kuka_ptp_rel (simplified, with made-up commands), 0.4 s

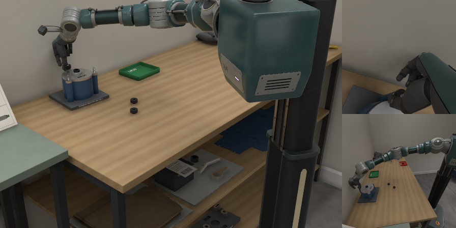R joints 42 73 -42 59 46 -64 61, 494 -707 117, 0 0 -100, 33 -95 0, 18, tips 16 24 124, 15 70 125, 6 43 74, -10 40 66, -22 39 60. Torso joints 744. Base. Camera 515 959 731, -23 -86 -45, -97 26 1

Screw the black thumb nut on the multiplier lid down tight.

PTP_REL {A1 -5.11, A2 4.66, A3 0.34, A4 3.78, A5 7.46, A6 7.55, A7 -8.59}
GRIP(17.9)
SET_thumb({thumb_x -0.8, thumb_y -1.5, thumb_z 0.6})
SET_base({forward 0.2, left -0.2, turn_left -0.05})
